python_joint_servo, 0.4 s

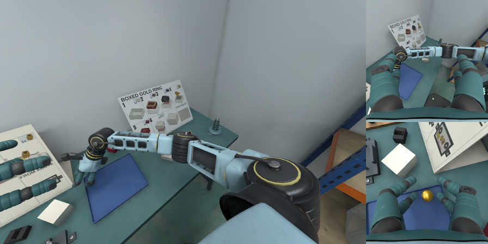R joints 62 9 -63 63 -104 61 -123, 585 87 62, 17 62 -77, 96 -27 0, 39, tips 19 -28 131, 19 27 131, -19 27 131, -19 -28 131. L joints 48 31 -6 138 -91 88 -71, 368 59 390, 32 -86 -39, -89 -41 18, 112, tips 19 66 131, 19 -66 131, -19 -66 131, -19 66 131. Torso joints 701. Base. Camera 118 -57 563, 58 -52 -63, -67 -74 0
right.servo_j([1.084, 0.154, -1.105, 1.104, -1.813, 1.058, -2.144])
right.gripper.move(0.039)
right.move_thumb(0.019, -0.028, 0.131)
right.move_index(0.019, 0.027, 0.131)
right.move_middle(-0.019, 0.027, 0.131)
right.move_ring(-0.019, -0.028, 0.131)
left.servo_j([0.838, 0.539, -0.109, 2.401, -1.586, 1.542, -1.233])
left.gripper.move(0.112)
left.move_thumb(0.019, 0.066, 0.131)
left.move_index(0.019, -0.066, 0.131)
left.move_middle(-0.019, -0.066, 0.131)
left.move_ring(-0.019, 0.066, 0.131)
torso.move(0.701)
base.move(0.000, 0.000, 0.000)

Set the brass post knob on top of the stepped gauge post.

right.servo_j([1.045, 0.141, -1.122, 1.062, -1.818, 1.006, -2.191])
right.gripper.move(0.026)
right.move_thumb(0.019, -0.019, 0.131)
right.move_index(0.019, 0.018, 0.131)
right.move_middle(-0.019, 0.018, 0.131)
right.move_ring(-0.019, -0.019, 0.131)
